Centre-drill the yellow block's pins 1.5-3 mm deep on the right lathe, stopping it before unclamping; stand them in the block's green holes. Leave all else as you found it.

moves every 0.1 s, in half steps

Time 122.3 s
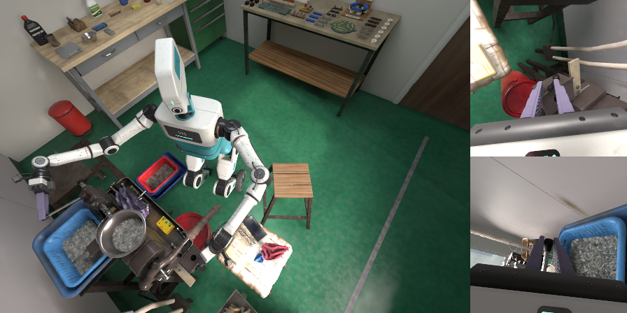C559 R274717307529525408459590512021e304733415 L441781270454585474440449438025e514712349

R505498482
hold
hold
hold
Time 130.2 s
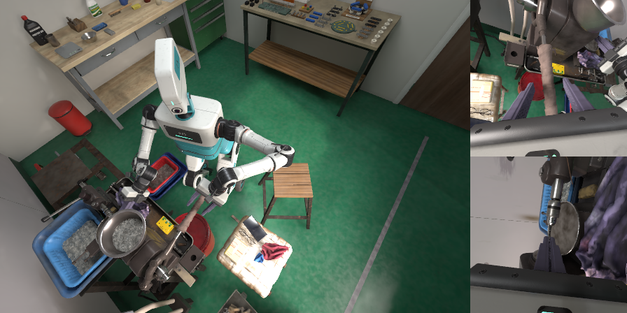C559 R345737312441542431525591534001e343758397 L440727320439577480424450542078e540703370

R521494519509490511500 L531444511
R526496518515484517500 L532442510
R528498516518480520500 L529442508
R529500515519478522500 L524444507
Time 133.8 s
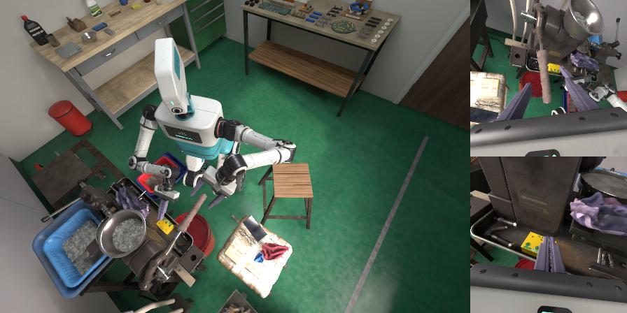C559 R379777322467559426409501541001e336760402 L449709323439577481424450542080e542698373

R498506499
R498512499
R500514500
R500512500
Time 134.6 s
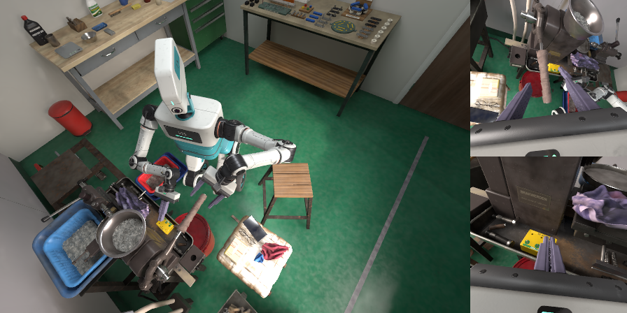C559 R378780321467559426409501541001e336762404 L449709323439577481424450542080e542698373

R499502497499500502500
R499500497495500504500
R502500501489500505500
R502500501484500506500 L500500500
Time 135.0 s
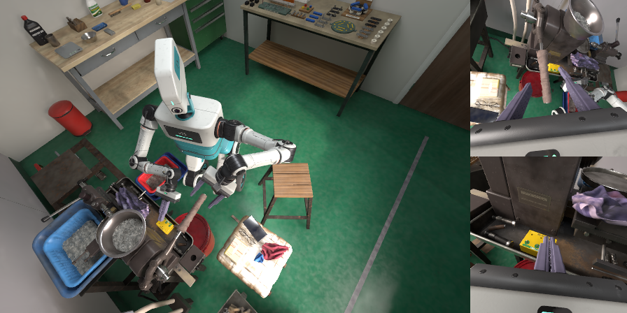C559 R378780321466553423409500541001e336762404 L449709323439577481424450542080e542698373

R501500503483500508500
R501502503483500508500
hold
R500500500
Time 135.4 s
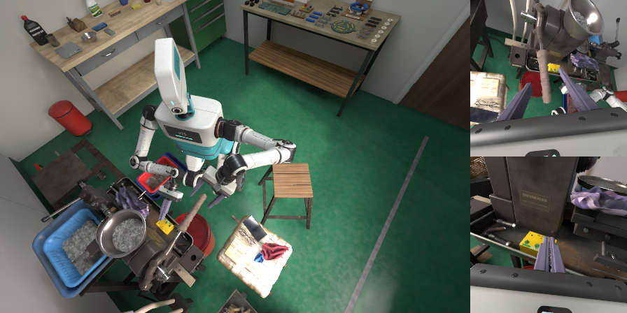C559 R378780322464544418409500541001e335764406 L449709323439577481424450542080e542698373

R500498500500500500500
hold
hold
R502502501493500503500
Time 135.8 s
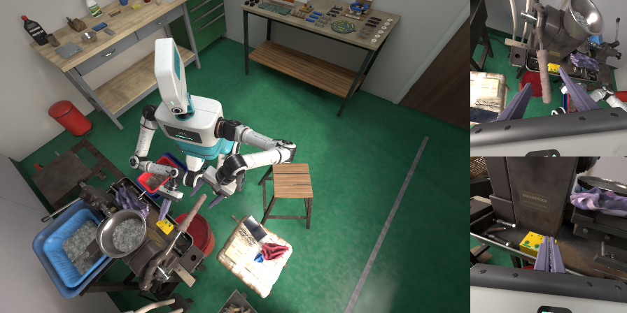C559 R378780322463543418409500541001e335764406 L449709323439577481424450542080e542698373

R501502503487500505500e498502503
R502502504485500507500
R501502503485500507500
R502506501489500505500
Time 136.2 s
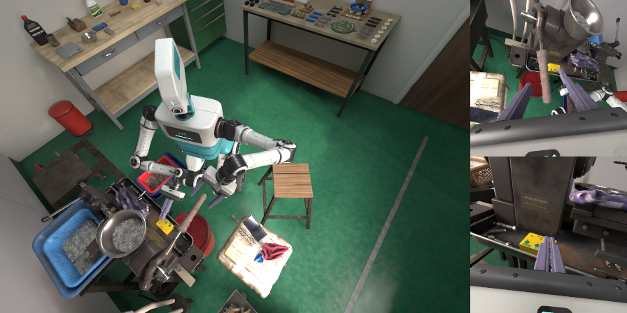C559 R379781323461532414409500541001e335765407 L449709323439577481424450542080e542698373

R500508500496500502512
hold
hold
hold
hold
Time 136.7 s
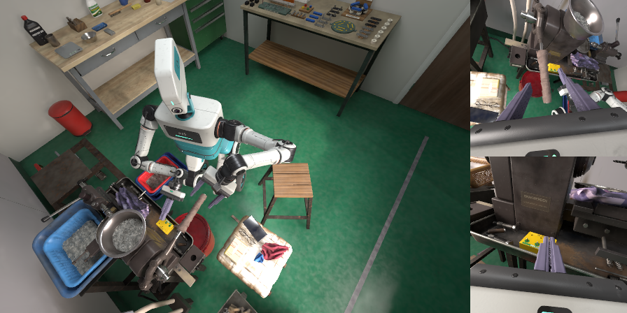C559 R379782323461531413409500541001e335766408 L449709323439577481424450542080e542698373

hold
hold
hold
hold
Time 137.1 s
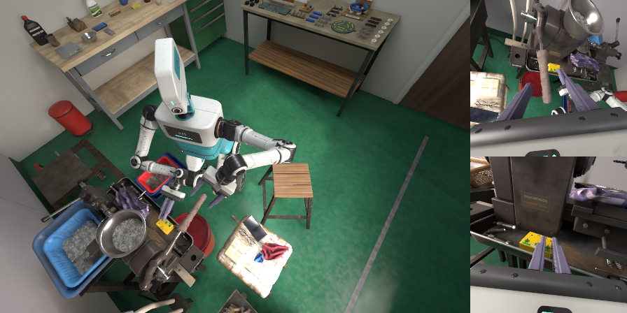C559 R379782323461531413409500541013e335766408 L449709323439577481424450542080e542698373

hold
R502486501
R505470506500500500540
R520460516500500500540
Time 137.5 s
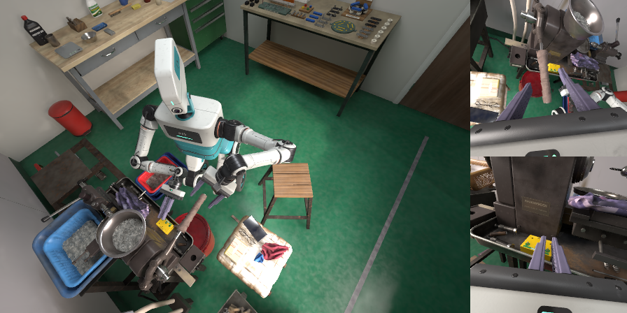C559 R379778323461531413409500541013e335765407 L449709323439577481424450542080e542698373

R534454525501500498540e525490478
R540452530504500498540
R540454530503500499528
R534462525503500499500
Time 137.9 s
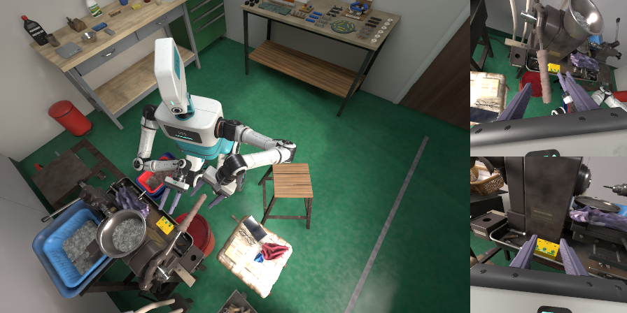C559 R389767330462534414408500540053e342764402 L449709323439577481424450542080e542698373

R527472521
R517482514
R510488507e517506497
R505494503
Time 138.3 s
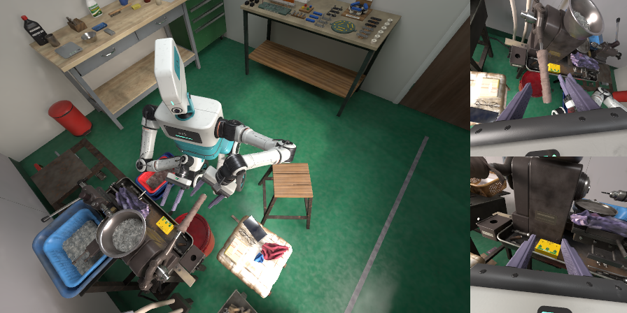C559 R392763333462534414408500540060e347764400 L449710323439577481424450542080e542698373

hold
hold
hold
hold
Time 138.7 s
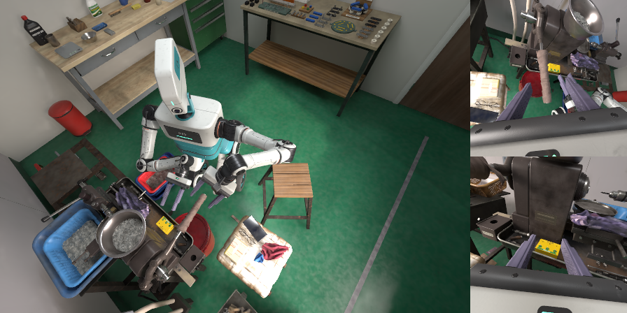C559 R392763333462534414408500540060e347764400 L449709323439577481424450542080e541698373

hold
hold
hold
hold
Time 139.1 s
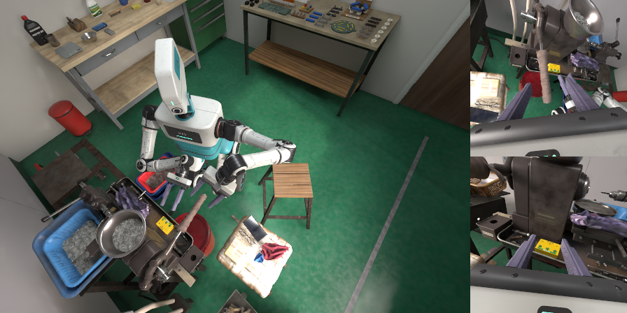C559 R392763333462534414408500540060e347764400 L449709323439577481424450542080e541698373

done
